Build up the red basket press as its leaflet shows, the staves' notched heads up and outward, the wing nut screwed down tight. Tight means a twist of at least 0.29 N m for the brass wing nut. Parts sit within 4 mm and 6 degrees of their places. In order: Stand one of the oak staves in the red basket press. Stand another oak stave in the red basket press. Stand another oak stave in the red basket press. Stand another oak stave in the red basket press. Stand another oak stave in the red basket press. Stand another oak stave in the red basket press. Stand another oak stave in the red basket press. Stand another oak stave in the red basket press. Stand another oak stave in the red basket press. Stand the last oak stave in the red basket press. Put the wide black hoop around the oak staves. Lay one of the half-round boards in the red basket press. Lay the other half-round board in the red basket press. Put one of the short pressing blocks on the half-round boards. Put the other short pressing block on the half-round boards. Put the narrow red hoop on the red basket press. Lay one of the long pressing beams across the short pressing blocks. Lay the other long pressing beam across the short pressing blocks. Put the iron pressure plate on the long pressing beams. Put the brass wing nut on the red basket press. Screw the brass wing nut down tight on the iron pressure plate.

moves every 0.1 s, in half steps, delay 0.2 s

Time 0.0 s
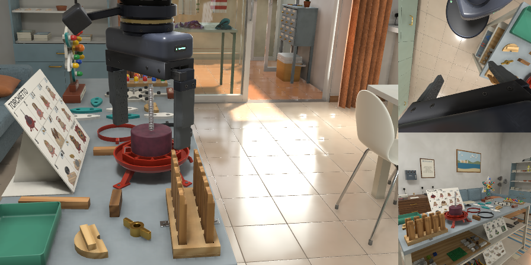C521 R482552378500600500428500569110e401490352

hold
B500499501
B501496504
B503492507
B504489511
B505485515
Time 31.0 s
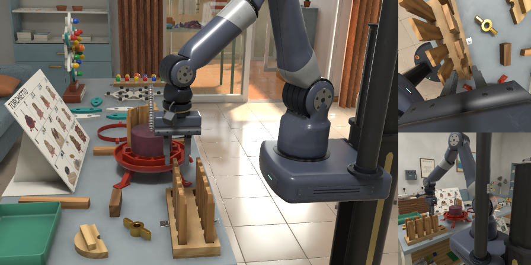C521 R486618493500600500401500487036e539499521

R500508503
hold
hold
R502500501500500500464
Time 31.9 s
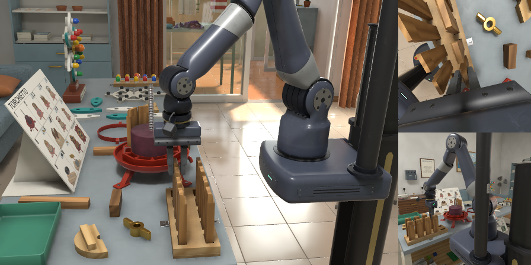C521 R486621493500600500401500487016e537500520

R500490503
R500466503
R495448503500494500500
R479442511500480500500
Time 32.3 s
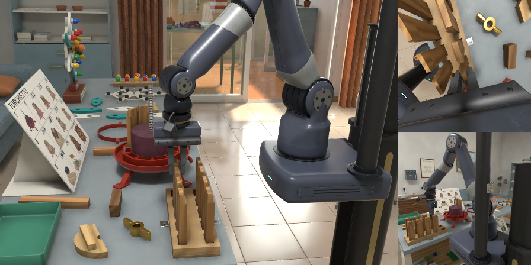C521 R486620493501600500401501487015e539499521

R457448519500462500500
R433454526500442500500
R422466530500428500500
R422476530500422500500
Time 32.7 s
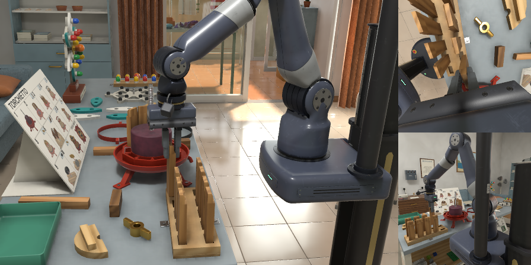C521 R479608496500600500406500466015e539498525

R425480530502420501500
R432484528502420501500
R434486529500418500500
R438486530500418500500
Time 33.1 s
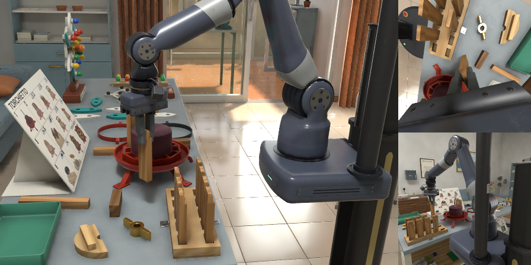C521 R461602503500600500441501419015e531503526

R440486534499416502500
R449486536499420502500
R451486543502418501500
R457486548502418501500
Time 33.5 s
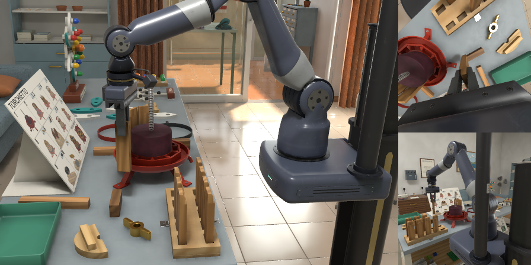C521 R448600510500600500500500400015e523507528

R467486555500418500500
R478484564500418500500
R490484571500418500500
R506486573500418500500
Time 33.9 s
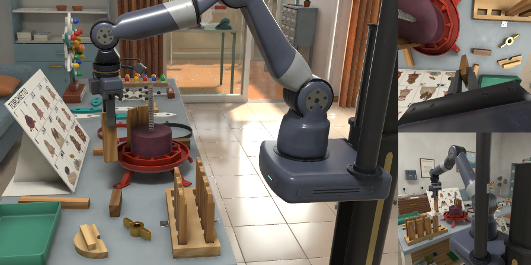C521 R439597521500600500558500419015e518510533

R516488576502418501500
R525492584500418503500
R528500584500426500500
R528512578500438500500
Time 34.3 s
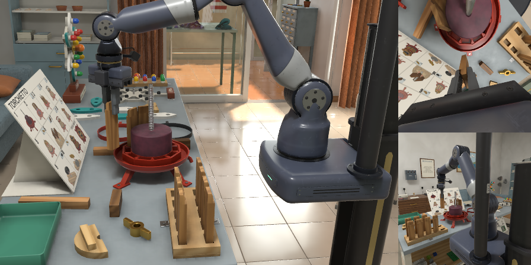C521 R440595537499600500595501468015e522507540

R521524560500454500500
R513532536500472500500
R506532515502486501500
hold
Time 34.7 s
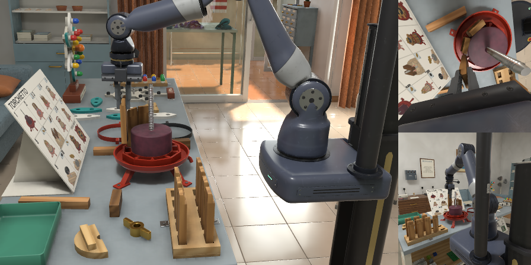C521 R446598552500600499600501509015e523506545

R503502500
hold
hold
R503502502
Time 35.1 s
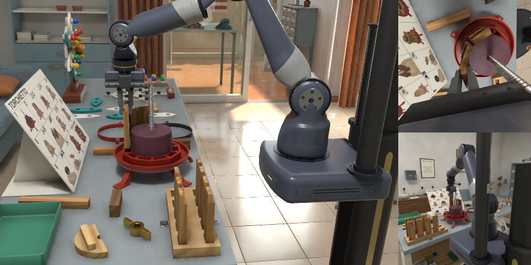C521 R446602553499600500599501513015e523506545

R504508501
R504514501
R502520501
R502520501
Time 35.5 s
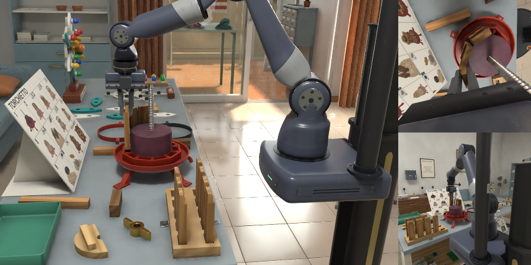C521 R446604553499600500599501513015e522506546

R502518501
R502516501
R502516501
hold
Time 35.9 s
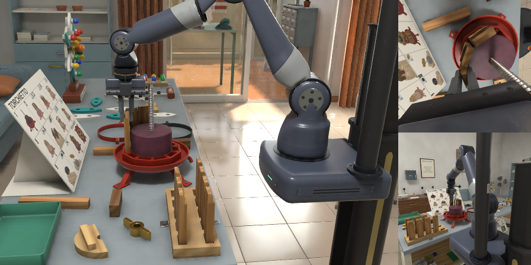C521 R446608553499600500599501513015e521508546

R502502501
hold
hold
R503500500500500500521
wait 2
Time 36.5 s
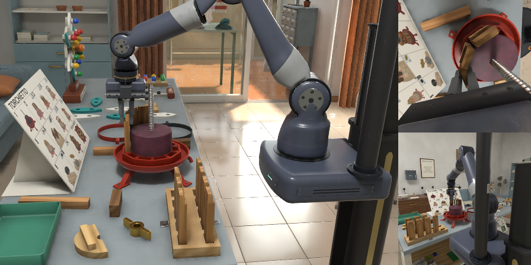C521 R446610553499600500599501513015e520508546

R502498501
hold
hold
R502486501
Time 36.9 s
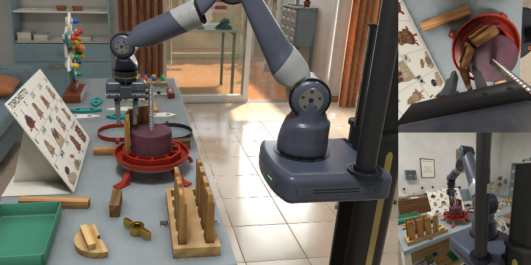C521 R446610553499600500599501513036e520508546

R502460501
R504442498
R509436492
R527446475
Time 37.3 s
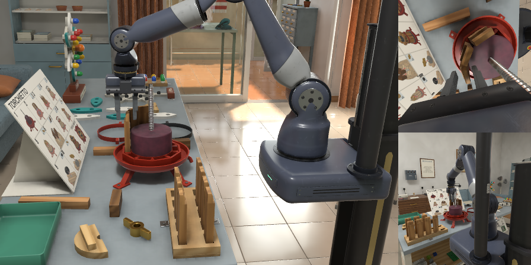C521 R446602553499600500599501513036e523506546

R548466452
R567486431
R579500420
R587510413
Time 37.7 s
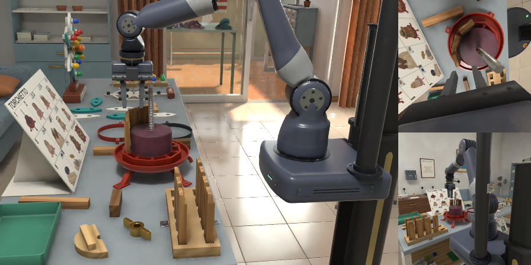C521 R456595543499600500599501513036e533499541

R588516411
R590518408500500497500
R588518411
R587520413
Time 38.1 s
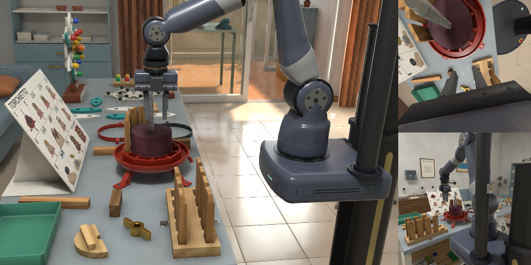C521 R475598523499600500599500513036e546494535

R589524410
R580530418
R570540428
R551552448
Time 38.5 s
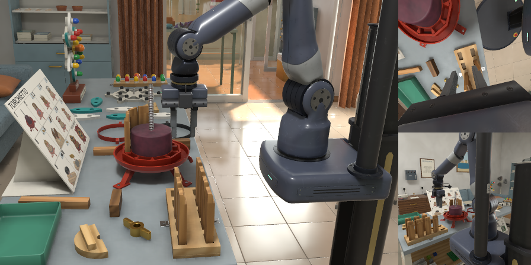C521 R493603503500600501599500513036e554492531

R525564474
R507566491
R501554498
R500536500
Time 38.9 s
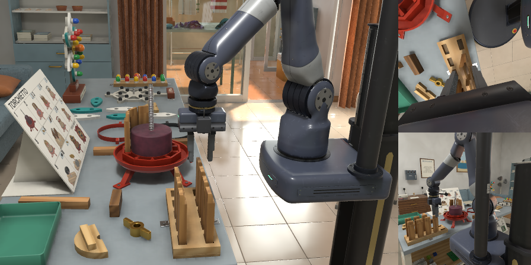C521 R500616496500600500599500513036e549495525

hold
R500502503
hold
hold
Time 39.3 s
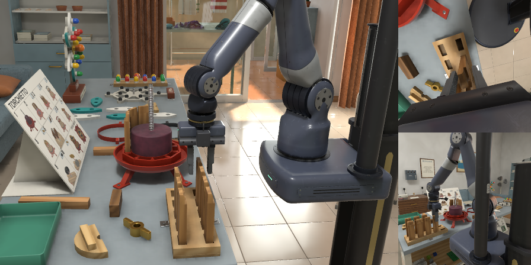C521 R500621496500600500599500513036e546496523

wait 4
R499500502500500500464
hold
hold
hold
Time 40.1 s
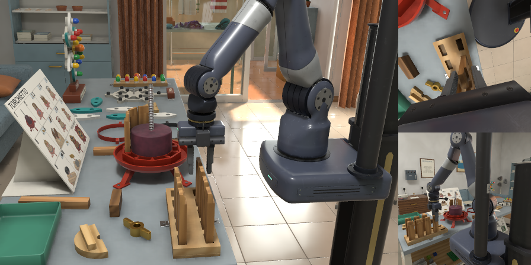C521 R500621496500600500599500513026e546496523

hold
hold
R502486501
R502464501
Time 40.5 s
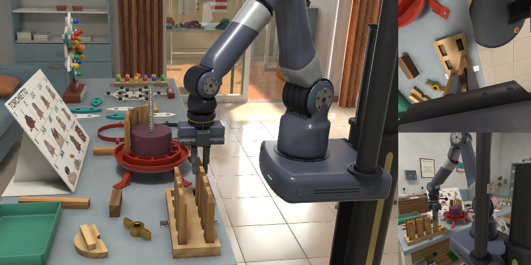C521 R500621496500600500599500513015e546496523

R492444507500510500500
R476434511500528500500
R455440518500548500500
R435458525500566500500
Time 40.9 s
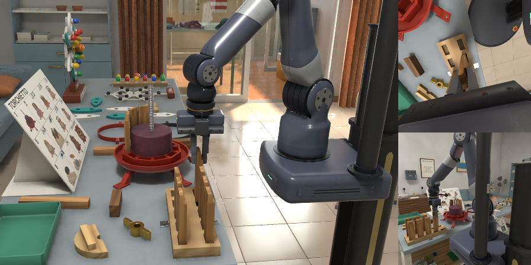C521 R498610497500600500600500503015e552493527

R427472531500576500500
R431480535500578500500
R439484538500578500500
R445486541500580500500
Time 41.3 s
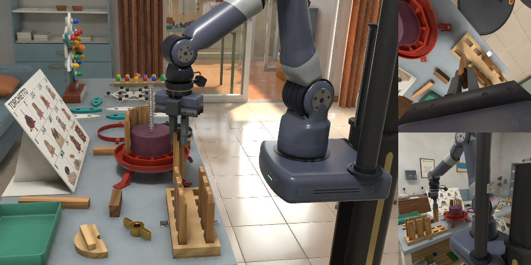C521 R483603503501600500587499450015e547495529

R451484546500580500500
R456484546502578501500
R458484551502580501500
R459486552500580500500
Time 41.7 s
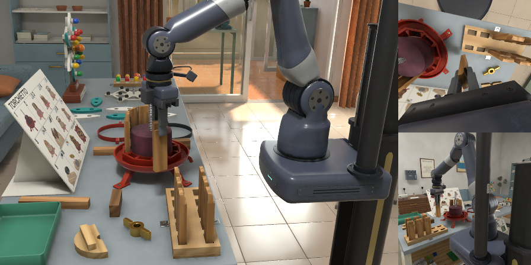C521 R471600513501600500542499409015e541496531

R461486553499578502500
R461484556499578502500
R459486562500580500500
R455490566500578500500
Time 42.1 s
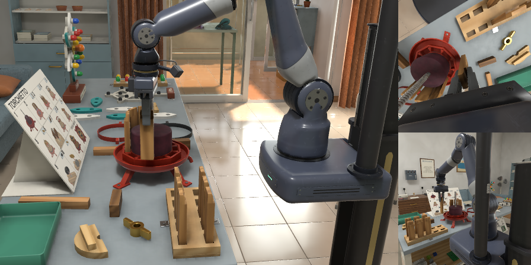C521 R462597524500600499482499402015e537498535

R457498568502568501500
R460508563502556501500
R470520545500540500500
R484530523500522500500
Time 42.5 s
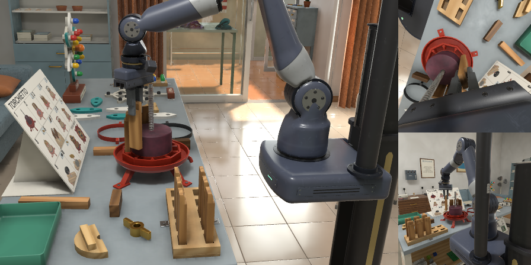C521 R453597539500600499436499423015e530501540

R495528509502510501500
hold
R503500500
R503498500
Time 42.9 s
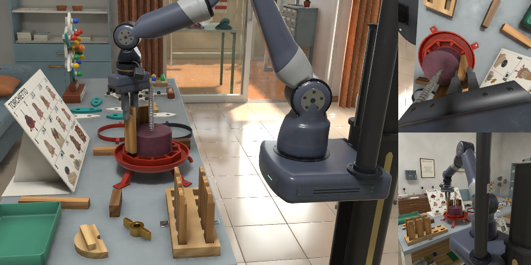C521 R451602542500600500427499431015e526504541

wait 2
R503504502
R505508504498500499500
R502516504
R502520501
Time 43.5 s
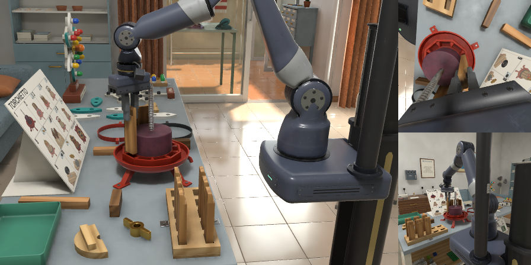C521 R451603542500600499428499431015e526504541

R503520500
R502518501
R502516501
R502516501
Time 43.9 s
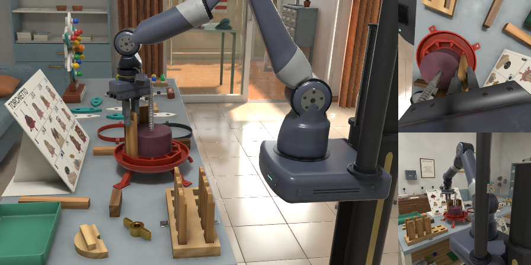C521 R451607542500600499428499431015e524505541

hold
R502502501
hold
hold
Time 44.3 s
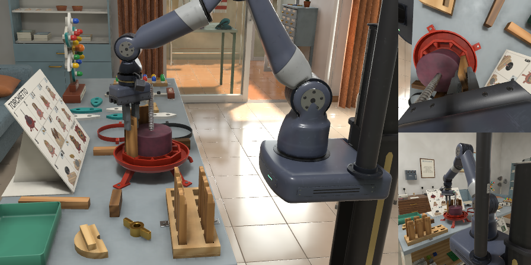C521 R451610542500600499428499431015e523506541

R502498501
hold
hold
hold
R500500500500500500521
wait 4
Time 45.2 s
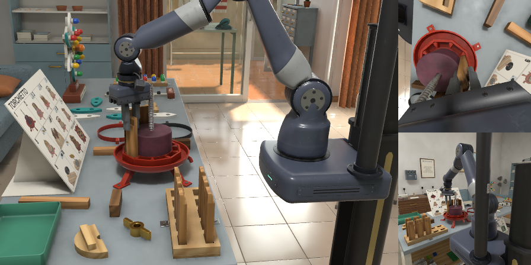C521 R451610542500600499428499431030e523506541

hold
R502488501
R502466501
R504448498500498500500
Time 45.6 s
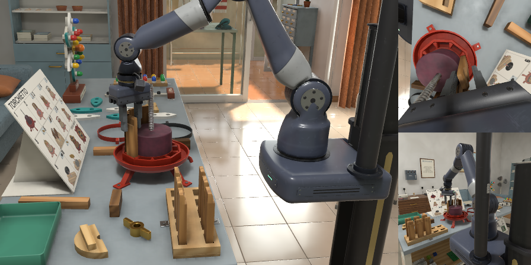C521 R451610542500600499428500431036e523506541

R509440492500492500500
R517444478500478500500
R530462455500460500500
R542480434500440500500
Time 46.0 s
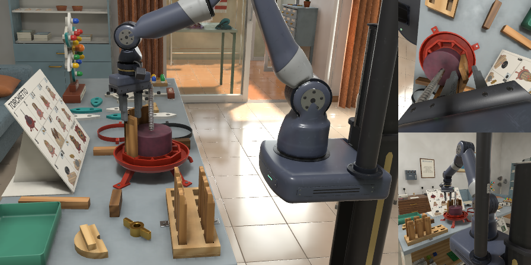C521 R452598541500600499431499428036e529502540

R545496426500426500500
R544504428500420500500
R542508431500416500500
R540508437500416500500
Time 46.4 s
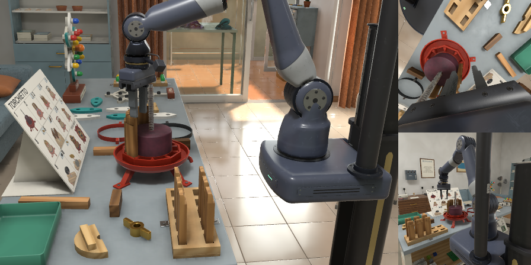C521 R460595526500600500472500404036e537498535

R537510443498418499500
R537510440498416499500
R537508440500416500500
R537510440500416500500
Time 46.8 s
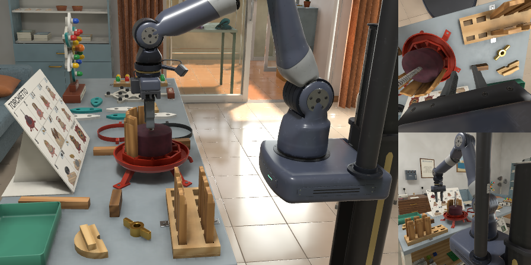C521 R469597512501600500536500407036e540497531

R537512440498416499500
R540514437498416499500
R542516434499416502500
R543524432499420502500
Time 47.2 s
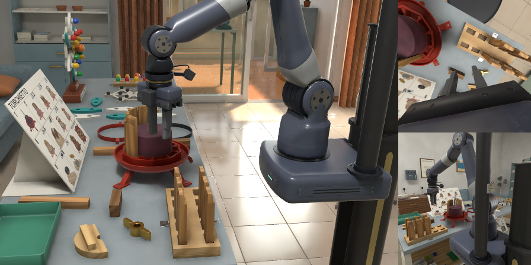C521 R477600498501600500585499447036e543497526

R542534431500428500500
R535544443498444499500
R520558468498468499500
R509564489500486500500
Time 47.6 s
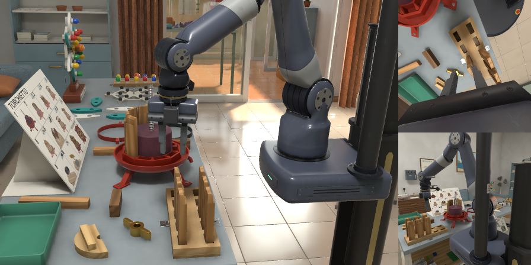C521 R485607483500600501600500502036e543498519

R501558498
R502542501
R502520501497500500500
hold
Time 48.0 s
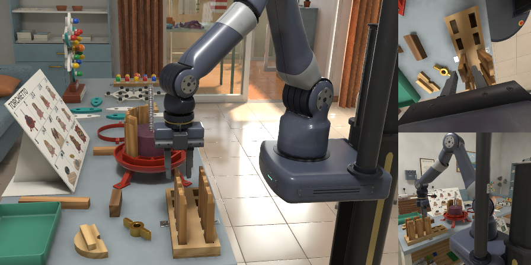C521 R487620480500600501599499513036e537502514

hold
hold
R500498503500500500464
hold
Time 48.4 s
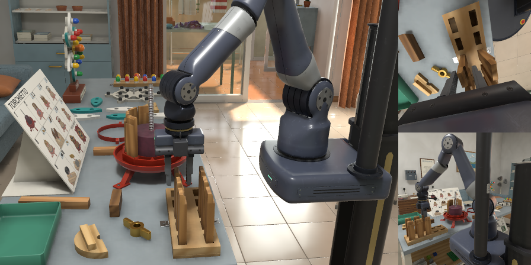C521 R487621480500600500599500513036e537502514

hold
hold
hold
hold
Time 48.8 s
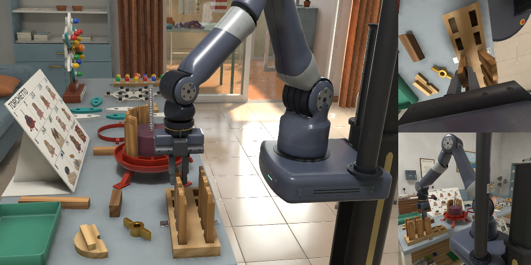C521 R487621480500600500599500513016e537502514

R502490501
R502466501
R498446509500506500500
R490440525500520500500
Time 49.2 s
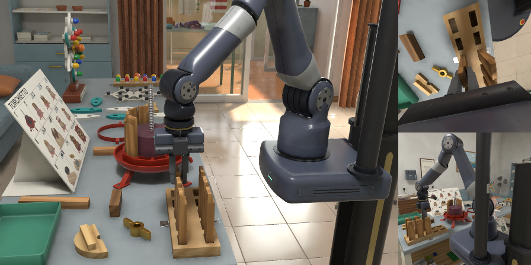C521 R487618480500600500599500513015e539501515

R478444547500538500500
R468450569500558500500
R464460578500572500500
R462468580501578498500
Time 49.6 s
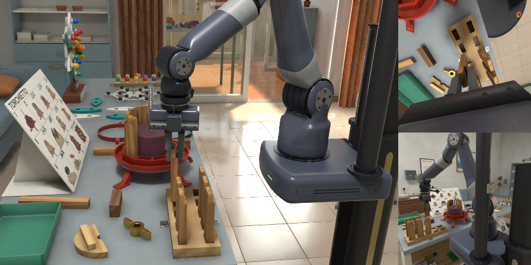C521 R483606489500600499599500485015e543497523

R464474578501582498500
R467480574500582500500
R467480574500580500500
R463480575502582501500
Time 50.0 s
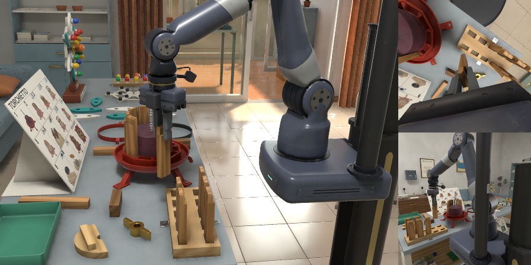C521 R475600506501600499571499430015e543496530

R462482577502582501500
R461484581500580500500
R461490584500574500500
R466502575500558500500
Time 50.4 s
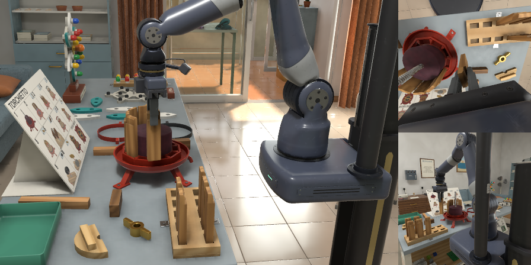C521 R466596523500600499517499401015e540497535

R472514562502542501500
R484528533502522501500
R493528512502510501500
R500516503500504500500
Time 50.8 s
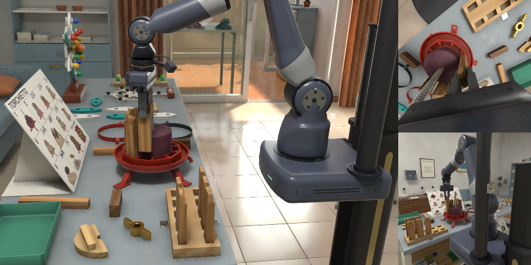C521 R460599536500600499484499401015e535499539

hold
hold
hold
hold
hold
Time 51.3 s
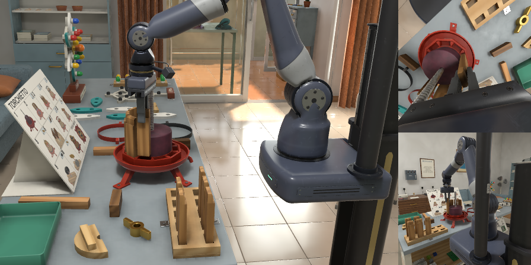C521 R460601536500600499482499402015e534499539

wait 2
R503504502
R503510505
R502516504
R502520501
R502520501
R502518501
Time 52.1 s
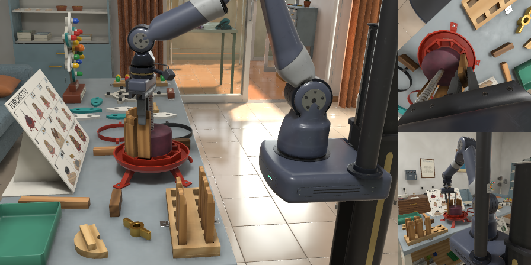C521 R460604537500600499482499402015e532500539

R502516501
R500516500
hold
R502502501
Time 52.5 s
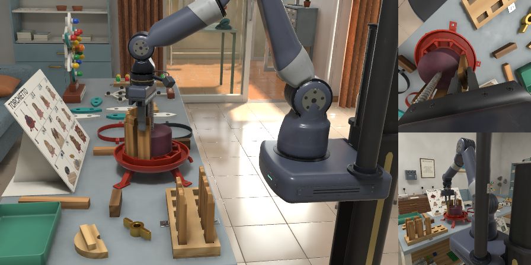C521 R460609537500600499482499402015e530501539

hold
hold
R502500501500500500521
hold
